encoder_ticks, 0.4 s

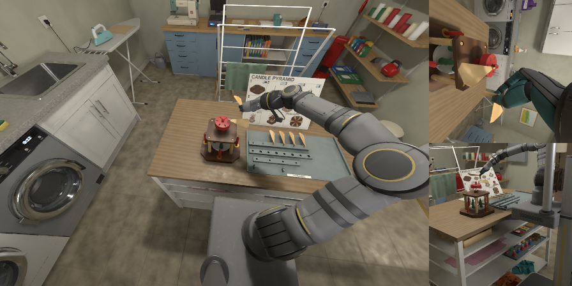R joints 67 38 77 102 21 43 -138, 532 94 266, 67 24 -70, -32 95 3, 0, tips 13 33 104, 14 45 105, 5 38 53. Torso joints 587. Base. Camera 12 167 709, 58 6 -81, 11 -99 0
2807,2478,2929,3210,2289,2538,476,0,13,33,104,14,45,105,5,38,53,587,0,0,2048

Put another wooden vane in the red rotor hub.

2670,2501,2922,3202,2294,2515,463,0,14,40,102,15,38,103,5,38,53,587,0,0,2048
